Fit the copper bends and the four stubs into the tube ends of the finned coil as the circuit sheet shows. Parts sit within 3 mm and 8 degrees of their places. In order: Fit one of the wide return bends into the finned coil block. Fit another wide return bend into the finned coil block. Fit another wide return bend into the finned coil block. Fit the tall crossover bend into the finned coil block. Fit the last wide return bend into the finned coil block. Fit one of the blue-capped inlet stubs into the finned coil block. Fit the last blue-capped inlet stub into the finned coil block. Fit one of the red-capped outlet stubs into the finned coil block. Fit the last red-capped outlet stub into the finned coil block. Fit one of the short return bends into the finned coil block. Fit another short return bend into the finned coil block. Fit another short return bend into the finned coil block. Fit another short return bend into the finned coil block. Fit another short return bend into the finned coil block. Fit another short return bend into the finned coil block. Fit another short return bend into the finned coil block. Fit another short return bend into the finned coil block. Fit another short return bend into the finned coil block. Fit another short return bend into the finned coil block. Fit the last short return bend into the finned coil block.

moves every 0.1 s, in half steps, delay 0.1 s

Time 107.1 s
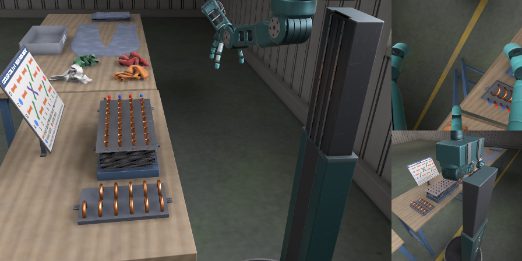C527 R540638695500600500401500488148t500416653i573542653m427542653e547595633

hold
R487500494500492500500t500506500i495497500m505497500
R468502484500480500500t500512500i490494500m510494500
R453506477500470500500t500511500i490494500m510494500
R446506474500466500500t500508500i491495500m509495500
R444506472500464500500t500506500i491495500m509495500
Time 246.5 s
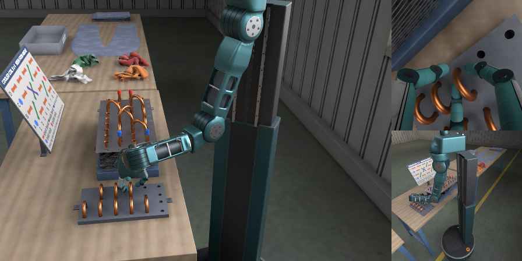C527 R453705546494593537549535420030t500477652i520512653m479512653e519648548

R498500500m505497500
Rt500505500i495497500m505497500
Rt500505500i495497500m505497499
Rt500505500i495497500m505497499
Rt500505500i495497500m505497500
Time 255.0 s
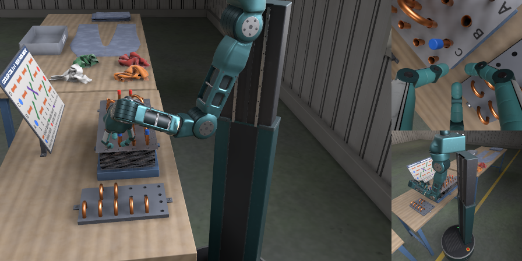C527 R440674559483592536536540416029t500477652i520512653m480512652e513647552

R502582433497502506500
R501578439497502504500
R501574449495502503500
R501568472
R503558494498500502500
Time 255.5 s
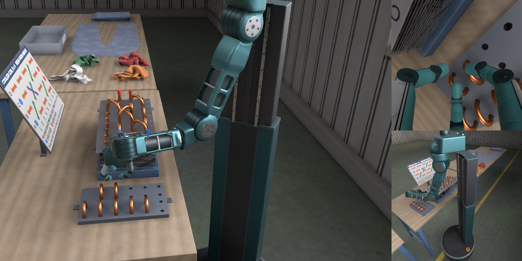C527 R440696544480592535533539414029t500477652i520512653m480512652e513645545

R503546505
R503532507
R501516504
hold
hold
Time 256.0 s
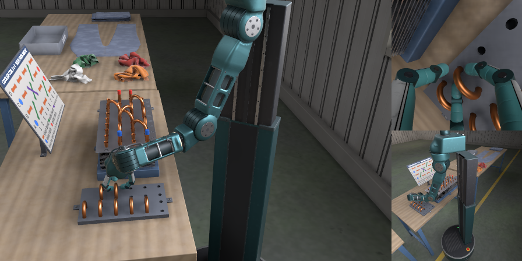C527 R441705544480592534533539414029t500477652i520512653m480512652e512645545

R500500500
Rt500502500i497498500m502499500
Rt500504500i495497500m504498500
R500500500
Rt500504500i495497499m504498500
Rt500504500i495497499m504498500
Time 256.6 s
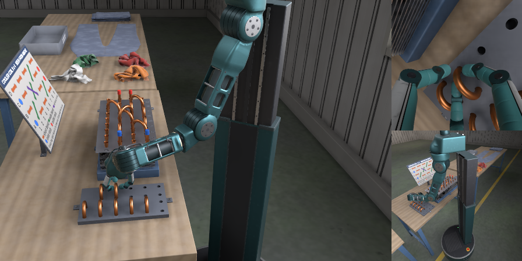C527 R441705544480592534533539414021t500481652i516509653m483510652e512645545

Rt500504500i496498500m504498500
Rt500504500i496498500m504498500
Rt500504500i496498500m504498500
Rt500504500i496498500m504498500
Rt500501500i498499499m503499499
Rt500505497i493496495m508496495
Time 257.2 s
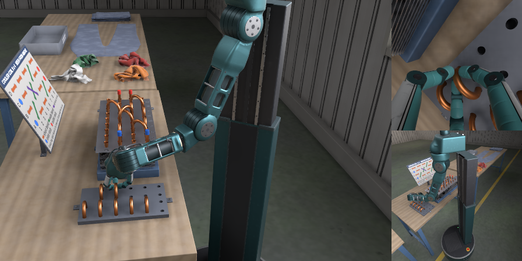C527 R441705544480592534533539414010t500487653i511506653m488507653e512645545

Rt500509495i488493492m513493492
R500496500t500510495i486492492m513492492
R500474502
R499448508502502500500i487493492
R495426526
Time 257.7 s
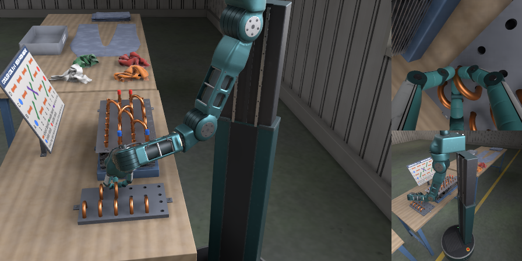C527 R441703545480592534533539414007t500488652i510505652m489506652e513645545

R493412541
R489404551500500498500
R488404555
R485410560500500498500
R484414568
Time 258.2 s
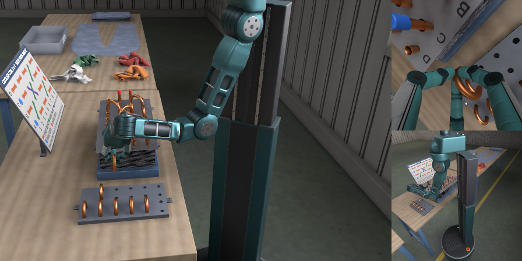C527 R439679555481592534532539414007t500488652i509505652m489506652e513646550

R483422574502500498500
R481432580502500498500
R480454590502500498500
R478476598
R477488604500500498500
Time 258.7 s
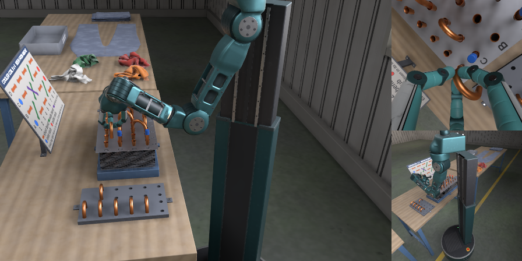C527 R434660577482592535533539414007t500488652i509505652m489506652e506644556

R477490606
R477492608502500498500
R477492608
R477494608
R477492608500500500500
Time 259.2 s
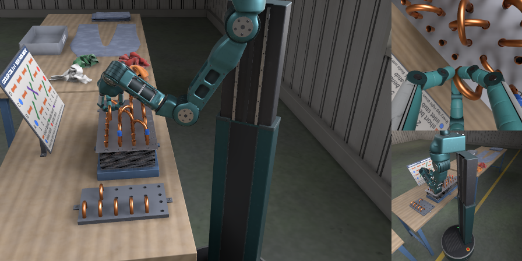C527 R428658603485592535534538414007t500488652i509505652m489506652e500642567

R475492607
R475492607502500498500
R477494608
R475494605
R475498607500500500500
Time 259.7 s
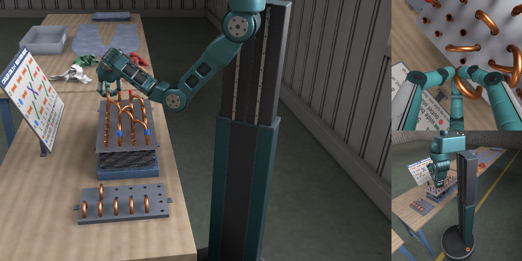C527 R421656633486592536534538414007t500488652i509505652m489506652e492635581

R475506605
R479522596
R481536580502500500500
R485542562
R488542547
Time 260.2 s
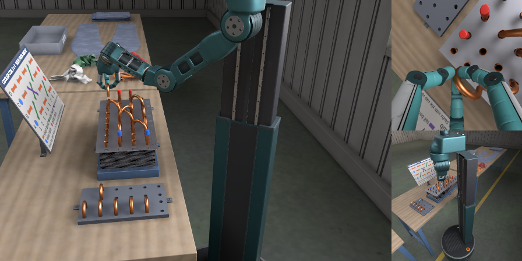C527 R414659663488593536535538414007t500488652i509505652m489506652e485623596

R490536533500498500500
R492526521
R495514507
hold
hold
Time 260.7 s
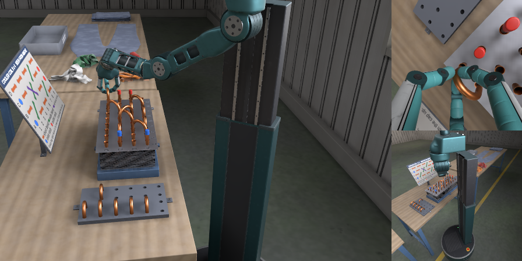C527 R412667672488593536535537414007t500488652i509505652m489506652e481615602

R500500498
hold
R500506500502504502500
R500514498503508507500
R500520498
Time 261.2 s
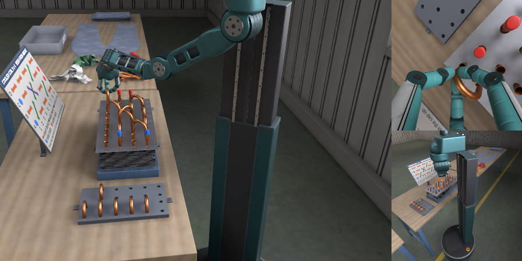C527 R412668672487592536534538414007t500488652i509505652m489506652e481615601

R500522498t500510495i488492493m512493493
R500522500
R500520500
R500512500
hold
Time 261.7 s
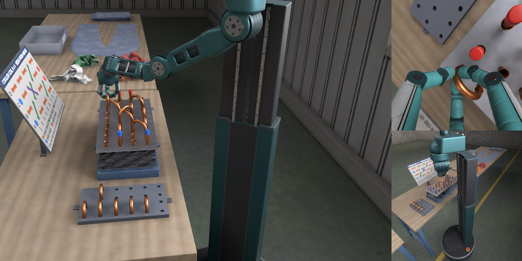C527 R412674671486592537531540414007t500488652i510506652m489506652e480614601

hold
hold
Rt500507496i491494494m509495495
Rt500502499i497498499m503498499
Rt500499500i501500500m499500500
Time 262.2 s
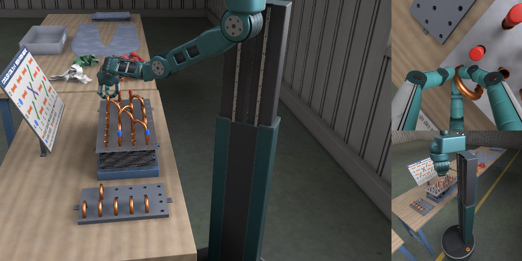C527 R412674671486592538531540414007t500488652i510506652m489506652e480614601

Rt500499500i501501500m499501500
Rt500498500i501501500m499501500
Rt500498500i502501500m498501500
Rt500494500i506504500m495503500
Rt500493500i508505500m493504500
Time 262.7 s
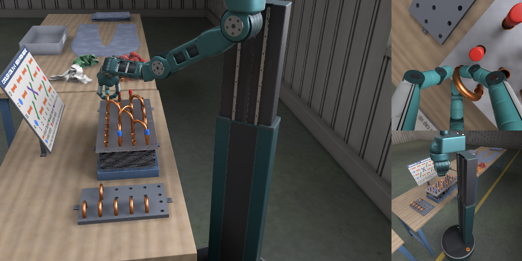C527 R412675671486592537531540414013t500484652i512507652m487508652e480614601

Rt500494500
hold
R500494498
R499474494
R497454485
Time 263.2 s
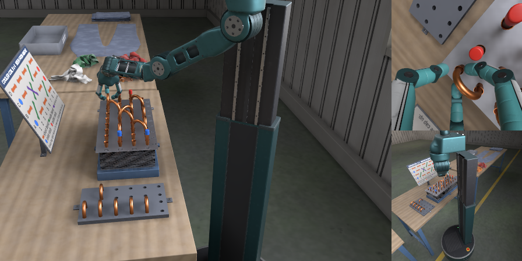C527 R412673671486592537531540414029t500477652i520511652m480511652e481615601

R500448465500502500500
R504456444498502500500
R509466418496504499500
R512476399496504499500
R516486391496504499500
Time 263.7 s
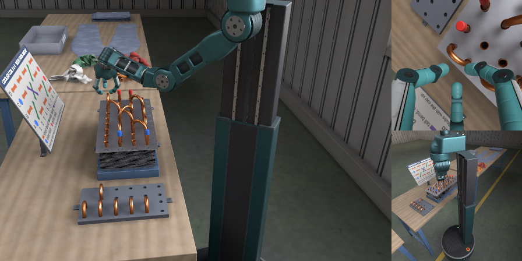C527 R413662656487592536529538412029t500477652i520511652m480511652e484623593

R516492391496504499500
R514500391496504499500
R514510391496504501500
R514514391496504501500
R514514389494504499500
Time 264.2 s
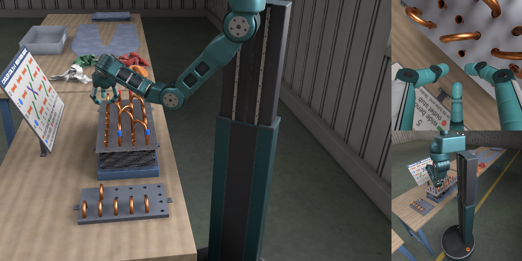C527 R417661629486593534527536411029t500477652i520511652m480511652e490634578

R514512389494504499500
R514514391496504499500
R514514391496504499500
R514514391496504499500
R514514391496504499500
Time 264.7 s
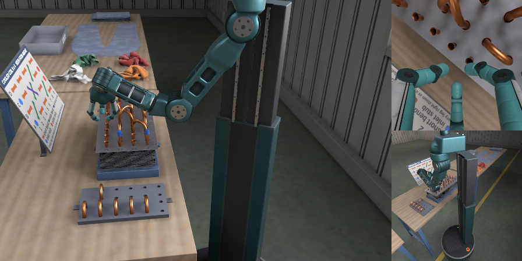C527 R421665596487594530523533408029t500477652i520511652m480511652e495638565

R514516391494504499500
R513528395494504499500
R512540399496504499500
R512548401496504501500
R512552402494504501500
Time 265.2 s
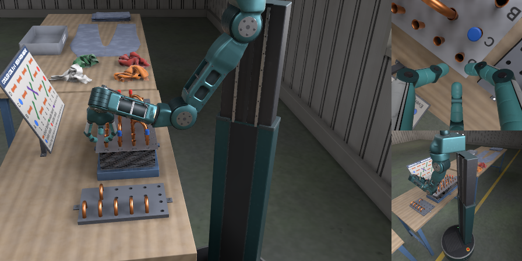C527 R425673567488595528520530407029t500477652i520511652m480511652e497639553

R512562411494504499500
R510570421494502499500
R508576434496502501500
R505578448496502501500
R503574470496502499500
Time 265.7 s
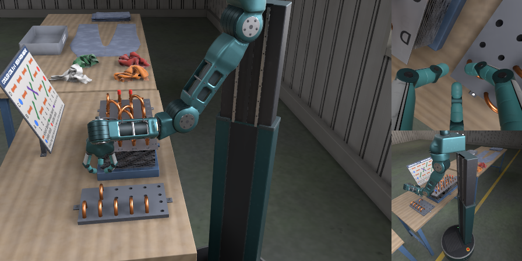C527 R428689546489596525517526405029t500477652i520511652m480511652e497637544

R502564490
R500550500
R499534504
R499518504
hold
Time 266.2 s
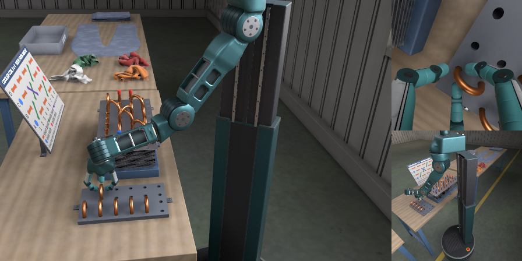C527 R428705543489597523516525405029t500477652i520511652m480511652e494634541

hold
Rt500502500i498499500m502499500
Rt500504500i496498500m504498500
Ri496498500
Rt500504500i496498500m504498500
Rt500504500i496497500m504498500
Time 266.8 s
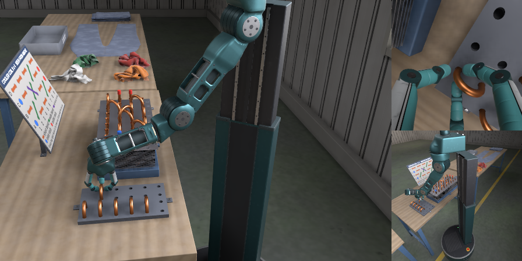C527 R428706543489597523516525404021t500481652i516509652m483510652e494634541

Rt500504500i496497500m504498500
Rt500504500i495497500m504498500
Rt500504500i495497500m504498500
Rt500504501i495497500m504497500
Rt500502500i499500499m500500499
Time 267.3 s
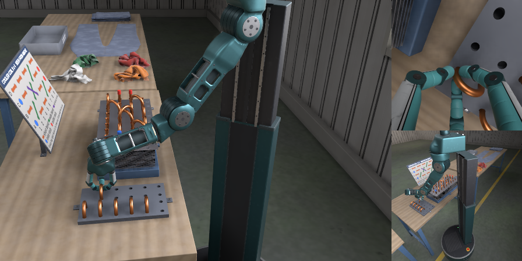C527 R428706543489597523516525404010t500487652i511506653m488507653e494634541

Rt500503498i494497496m506497496
Rt500507495i489493493m511494493
R500496500t500510494i485491491m515492491
R500474502t500509495m514492492
R501448506498500502500
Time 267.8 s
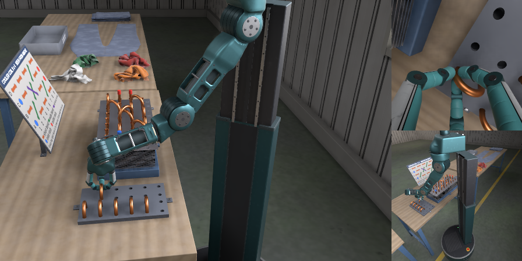C527 R429706543489597523516525404007t500488651i510506652m489506652e494634541

R500424522
R499408538500500500500
R499402551
R500406557500500498500
R498416567
